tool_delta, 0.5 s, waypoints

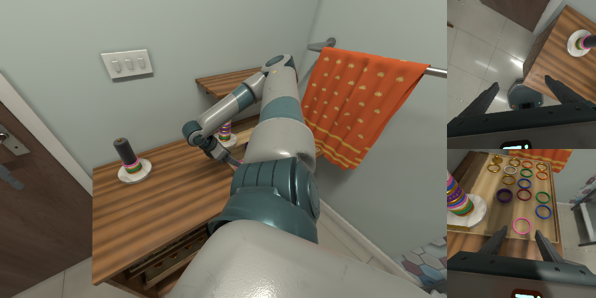R 44 525 530, 55 77 31, 50 0 -87, 77. L -492 299 156, 0 100 0, 40 0 92, 128. Base. Head -66 41. Camera 604, 0 66 75, 100 0 0

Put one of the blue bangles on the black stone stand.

R582582594458501549500 L501500500 B500500500
